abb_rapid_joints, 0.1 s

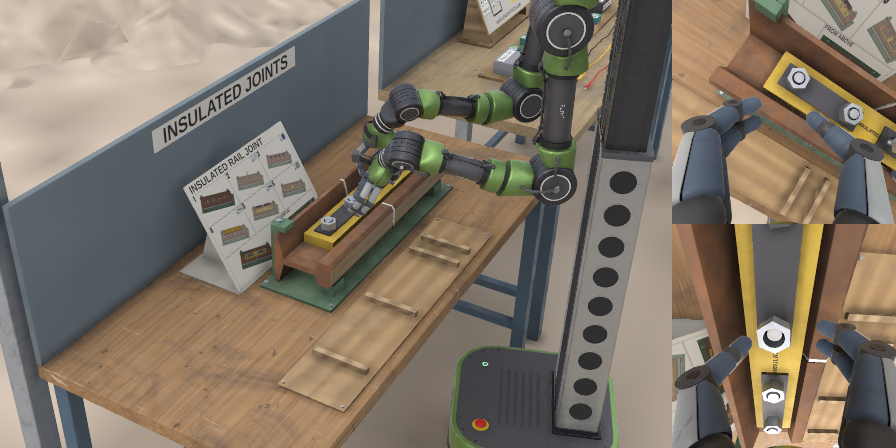R joints -31 3 101 -27 -74 -137, 491 -32 154, -1 0 -100, -98 20 1, 72, tips 0 -45 145, 12 44 147, -12 44 146. L joints 10 -10 118 45 -82 80, 510 208 208, 51 1 -86, 12 -99 5, 49, tips 0 34 145, 12 -33 146, -12 -32 146. Torso joints 768. Base. Camera 202 2179 1415, 15 -83 -54, -98 -18 0
T_ROB_R: MoveAbsJ [-30.9,2.8,101.3,-26.9,-74.5,-137.0], vmax, fine, tool0;
T_ROB_R: g_MoveTo 71.7;
T_ROB_R: Set_thumb [0.0,-45.1,144.9];
T_ROB_R: Set_index [11.5,43.7,146.6];
T_ROB_R: Set_middle [-11.5,43.7,146.3];
T_ROB_L: MoveAbsJ [10.0,-9.8,117.7,44.7,-82.0,80.2], vmax, fine, tool0;
T_ROB_L: g_MoveTo 49.2;
T_ROB_L: Set_thumb [0.0,33.7,144.9];
T_ROB_L: Set_index [11.5,-32.8,146.1];
T_ROB_L: Set_middle [-11.5,-32.5,146.4];
Set_torso [768.2];
Set_base [0.0,0.0,0.0];

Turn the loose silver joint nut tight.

T_ROB_R: MoveAbsJ [-31.5,1.1,103.2,-24.4,-72.7,-141.6], vmax, fine, tool0;
T_ROB_R: g_MoveTo 87.5;
T_ROB_R: Set_thumb [0.0,-55.1,145.0];
T_ROB_R: Set_index [11.5,54.7,146.6];
T_ROB_R: Set_middle [-11.5,54.7,146.3];
T_ROB_L: g_MoveTo 49.5;
T_ROB_L: Set_thumb [0.0,34.0,144.9];
T_ROB_L: Set_index [11.5,-32.9,146.0];
T_ROB_L: Set_middle [-11.5,-32.5,146.3];
Set_base [-0.1,0.1,0.0];
